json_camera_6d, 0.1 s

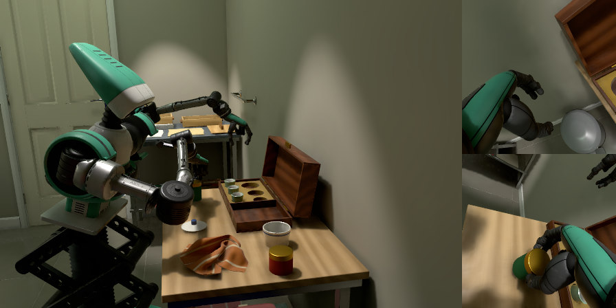R -141 111 1488, 3 97 24, 35 -24 90, 43, tips 15 17 124, 24 75 125, 7 76 125, -10 40 62, -21 39 56. L 38 -52 1741, 3 97 24, -97 9 -22, 51, tips 15 -14 125, 24 -80 126, 6 -80 126, -10 -41 66, -22 -39 59. Base. Camera 547, -3 -97 -24
{"right": {"position": [-0.141, 0.111, 1.488], "rotation": [-0.935, -0.063, 0.350, 0.355, -0.237, 0.904], "gripper": 0.043, "thumb": [0.015, 0.017, 0.124], "index": [0.024, 0.075, 0.125], "middle": [0.007, 0.076, 0.125], "ring": [-0.010, 0.040, 0.062], "little": [-0.021, 0.039, 0.056]}, "left": {"position": [0.038, -0.052, 1.741], "rotation": [0.234, 0.226, -0.946, -0.972, 0.086, -0.220], "gripper": 0.051, "thumb": [0.015, -0.014, 0.125], "index": [0.024, -0.080, 0.126], "middle": [0.006, -0.080, 0.126], "ring": [-0.010, -0.041, 0.066], "little": [-0.022, -0.039, 0.059]}, "base": [0.000, 0.000, 0.000]}

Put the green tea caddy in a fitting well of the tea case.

{"right": {"position": [-0.138, 0.074, 1.478], "rotation": [-0.933, -0.064, 0.354, 0.359, -0.238, 0.903], "gripper": 0.029, "thumb": [0.016, 0.037, 0.120], "index": [0.023, 0.063, 0.123], "middle": [0.006, 0.065, 0.122], "ring": [-0.010, 0.040, 0.059], "little": [-0.020, 0.039, 0.055]}, "left": {"position": [0.038, -0.052, 1.741], "rotation": [0.234, 0.226, -0.946, -0.972, 0.086, -0.220], "gripper": 0.051, "thumb": [0.015, -0.013, 0.125], "index": [0.024, -0.081, 0.126], "middle": [0.006, -0.080, 0.126], "ring": [-0.010, -0.041, 0.065], "little": [-0.021, -0.039, 0.058]}, "base": [0.000, 0.000, 0.000]}
